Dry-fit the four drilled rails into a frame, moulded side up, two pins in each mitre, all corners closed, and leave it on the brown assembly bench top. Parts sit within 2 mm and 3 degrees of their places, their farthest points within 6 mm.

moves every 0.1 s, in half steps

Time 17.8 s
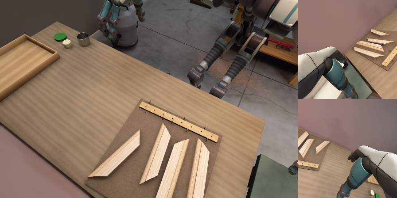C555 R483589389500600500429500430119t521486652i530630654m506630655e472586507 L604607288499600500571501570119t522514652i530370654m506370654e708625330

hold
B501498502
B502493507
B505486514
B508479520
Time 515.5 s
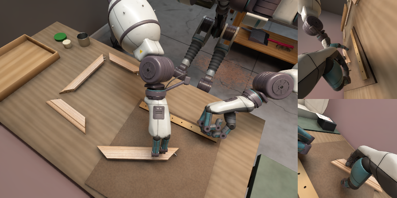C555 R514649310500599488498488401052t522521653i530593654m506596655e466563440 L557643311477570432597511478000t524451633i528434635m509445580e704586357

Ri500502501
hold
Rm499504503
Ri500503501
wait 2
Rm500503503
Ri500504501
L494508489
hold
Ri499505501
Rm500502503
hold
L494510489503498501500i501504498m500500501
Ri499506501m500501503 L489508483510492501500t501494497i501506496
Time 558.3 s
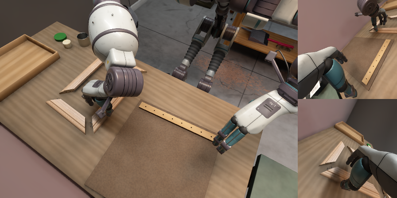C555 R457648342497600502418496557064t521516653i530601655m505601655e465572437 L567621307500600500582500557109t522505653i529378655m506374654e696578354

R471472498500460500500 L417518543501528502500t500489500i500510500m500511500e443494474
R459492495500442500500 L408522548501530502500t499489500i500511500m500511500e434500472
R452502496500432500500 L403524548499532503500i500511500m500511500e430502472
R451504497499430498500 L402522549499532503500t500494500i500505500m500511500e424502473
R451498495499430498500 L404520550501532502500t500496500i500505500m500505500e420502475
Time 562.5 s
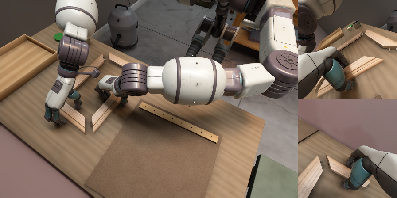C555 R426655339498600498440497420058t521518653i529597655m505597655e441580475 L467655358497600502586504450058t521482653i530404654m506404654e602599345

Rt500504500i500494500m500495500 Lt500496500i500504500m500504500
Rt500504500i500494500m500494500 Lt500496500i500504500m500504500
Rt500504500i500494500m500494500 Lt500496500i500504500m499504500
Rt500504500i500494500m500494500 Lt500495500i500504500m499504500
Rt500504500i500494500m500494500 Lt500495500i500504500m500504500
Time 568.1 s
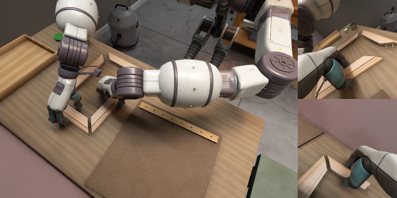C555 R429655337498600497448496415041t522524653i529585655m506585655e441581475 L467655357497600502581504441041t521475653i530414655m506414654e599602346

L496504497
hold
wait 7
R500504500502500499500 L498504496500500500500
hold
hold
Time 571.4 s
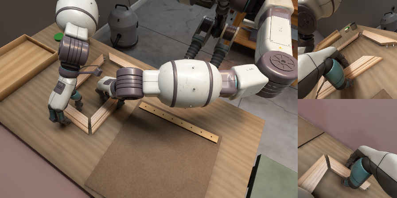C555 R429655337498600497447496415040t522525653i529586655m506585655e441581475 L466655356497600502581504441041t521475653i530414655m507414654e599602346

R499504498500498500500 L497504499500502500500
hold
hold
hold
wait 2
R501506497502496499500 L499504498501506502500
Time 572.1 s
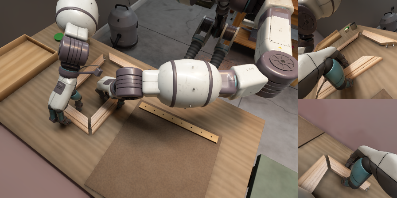C555 R429655337498600496448496415040t521524653i529586655m506585655e441581475 L466655356497600502581503441041t521475653i530414655m507414654e598602346

R501506497502494499500 L498504496501510502500
R502506499
R503506501 L495504496
R504504500 L494504497
R506506499 L494504497
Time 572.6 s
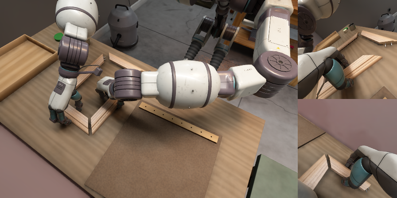C555 R429655337498600497449496414040t521525653i529586655m506585654e441581475 L466655356497600502578504438041t522476653i530413655m507415654e597603347

hold
hold
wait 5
R502508499 L496506497
R502510499e502496499 L496510497
hold
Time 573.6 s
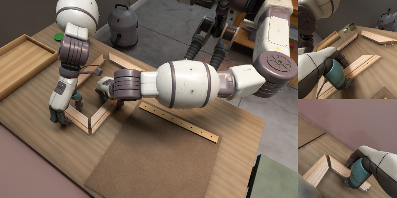C555 R430655337498600496449496414040t521525653i529586655m506585654e441581475 L466655356497600502579504438041t522476653i530413655m507415654e597603347

R503510501502498499500
hold
Lm500501500
Rt500516497i501487497 Lt497483497i499511497m500502500
Rt501525494i501481495m500492498 Lt498474494i499517495m500506498
Rt502528492i500479494m500491497 Lt499471493i499519495m500507498
Lt499470493i500520495m500508498
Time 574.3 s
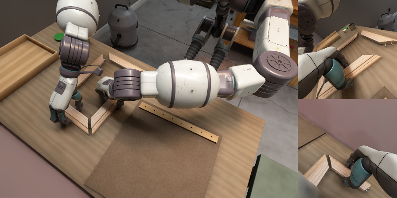C555 R430655337498600496450495414039t521526653i530586655m505585654e441580475 L466655356497600502578503438040t522475653i529414654m506416654e597603347

Lm500507498
Rt502527493 Li500520494
hold
R499514498504498498500
R498514496504494498500t502525494m501493499 L498510496500506500500
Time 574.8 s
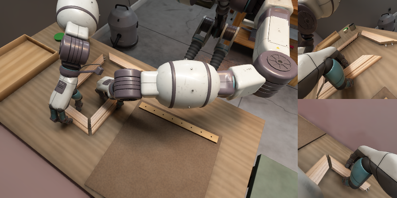C555 R430654337497600496451495413034t520527653i529581653m505583653e441580476 L466654356496600502578504438040t522475653i529414654m506416654e597603347

R498516496504492498500t503527494i500483496m501490498 L500512496500512500500
L500512496
Rt502528493
hold
R501518497 Lt497470492
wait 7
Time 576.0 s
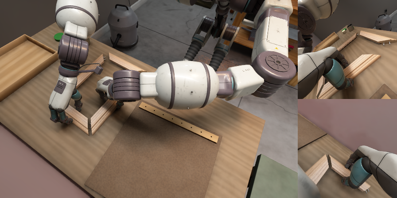C555 R430654337497600495453494412034t522527653i529581654m506582654e440581476 L466654355496600502576504435040t523475653i529414654m506416654e596604347

R501518493504494498500 L502512495502508499500
R501518490504488498500 L506512490502512499500t496470492
R500518491505488497500 L505512488500514500500
R501518493505490497500t500529492i500484495m501493497 L503510489500510500500
R504518498504500498500 L494510497500502500500
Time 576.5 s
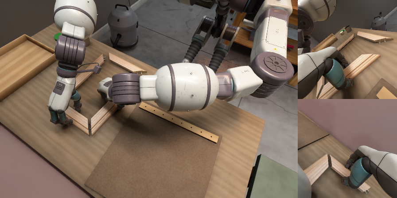C555 R430654336497600495458495409034t522526653i529581654m506581654e441582475 L467654354497600502572504431040t523475653i529414654m506416654e595605348

R506518503503508496500 L485512506500492500500e498494501
R508518510503514496500 L480512509500488500500
R508518511504512498500 L481510506500488500500
R505518504505502497500t501526493i500481494m500489496 L491512500501500502500
R500518496505490497500e503500489 L502510495501510502500t495470492m500505499
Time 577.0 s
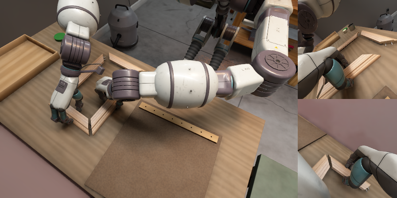C555 R431654337497600495451494413034t520529653i529582654m506584654e440581476 L465654355497600502577504436040t523475653i529414654m506417654e595603348

L502512492
L502512495500506500500
R499518498
L498512496
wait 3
R498504496500500500500 L498504496500500500500
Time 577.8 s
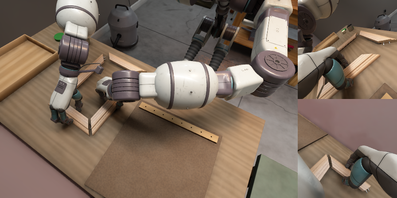C555 R431654336498600495453494412034t521528653i529582654m505583654e441580476 L466654355497600502575504434040t522475653i529413654m506416654e595603348

Lt494471492
hold
Lt505476494i500519495m500508497
hold
Rt501518496i500487497m501492498 Lt504483496i500513497m500506498
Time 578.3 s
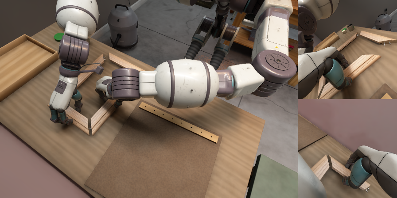C555 R431654336497600494453494412033t520529653i529582654m505583654e441580476 L466653355497600501576503435032t519469652i529415654m506418654e595602348

Rt500505499i500496499m500498499 Lt500495499i500504499m500501500
R497508499t500499500i500501500m500501500 Lt499500500i500499500m500499500
Lt499501500m500499500
Rt500499500i500501500m500501500 Lt499502500i500499500m500499500
Rt500499500i500501500m500502500 Lm500499500
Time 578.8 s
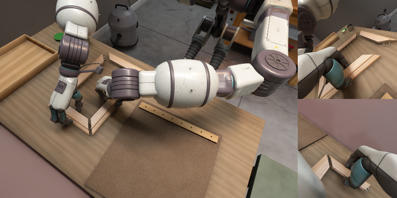C555 R431654336497600494453494412036t520527653i529583654m505584654e441580476 L466653355497600501575503434035t519469652i530412654m506416654e595602348

Rt500497500i500504500m500505500 Lt499505501i500497500m500496500
Rt500493500i500510500m500510500 Lt500511501i500492500m500490500
Rt501491500i501516500m500511500 Lt501516502i500490500m500488500
Ri501516500m500509500 Lt502519502i500494500
Rt501497500i501507500 Lt502516501
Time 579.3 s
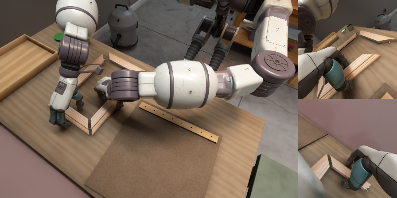C555 R430655336498600495453494412059t521518653i530599654m505596655e441580476 L466655355497600501575503434059t520483653i530403654m506404654e595603348

Ri500499500m501501500 Lt501503500
Lt501499500
Lt501496500
R500502500 Lt501496500
R501506502504498498500 L498504501502502499500t501496500
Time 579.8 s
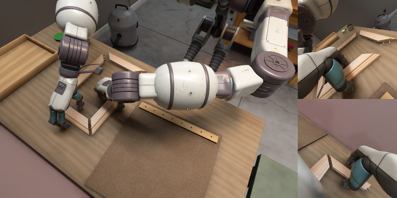C555 R430654336498600495453494412060t521518653i530598654m506598655e441580476 L466655355497600502575503434063t521486653i530403654m506403654e595603348

R501508502 L500506500t500495500
R500504500502498499500 L500504500501502502500
R498500501 L500502500t500495500
R498498501 L498500501t500495500
R498496501
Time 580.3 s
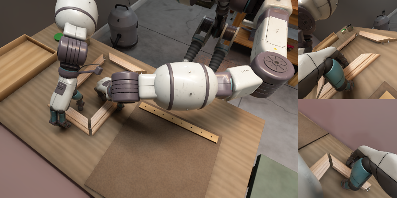C555 R430655336498600496455496411059t521518653i530598654m506598655e441581476 L466655355497600502574504433059t522482653i530403654m506403654e595604348

R500496500 L498498501
R500496500 L500496500
Lt500501500
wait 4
Lt500501500
hold
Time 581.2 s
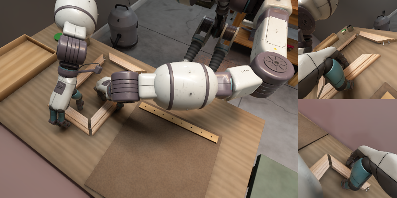C555 R430654336498600496455496411059t521518653i530598654m506598655e441580476 L466654355496600502574504433058t522481653i530403654m506403654e595604348

hold
hold
hold
R500498500
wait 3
R498482501t500502501i500498501m500498500
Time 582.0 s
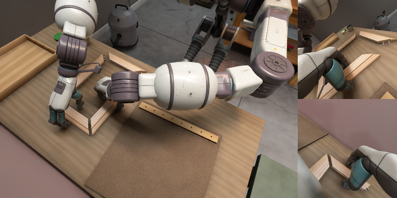C555 R430654337498600496455496411059t521518653i530598654m506598655e441580476 L466654355496600502574504433058t522481653i530403654m506403654e595604348

R499464503502498499500t500503500i500499500m500499499
R501460506500490500500t501511499i500493499m500496499e500482512
R504470511500478500500t500502500i500497500m500498500 L500496500
R503484519500464500500t500506500i500495500m500498500 L502482499
R505500525502454499500t500497501i500501501m500500501 L504470498500498500500
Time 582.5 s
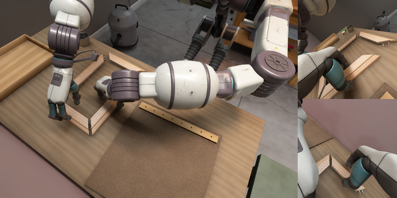C555 R431646340499600497473496404048t521525653i530592654m506594654e440579480 L466652355496600502574504433058t522481653i530403654m506403654e595603348

R504506528500452500500t500498500 L501462490500490500500
R505506527499452498500 L502468483502476499500
R504504523501460497500 L500480475502460499500e532466487
R504504516501468497500e495518507 L498494467500446500500t500498500i500501500m500502500e540460485
R503502510502478499500 L497502465500440500500t500495500i500505500m500505500e539454488
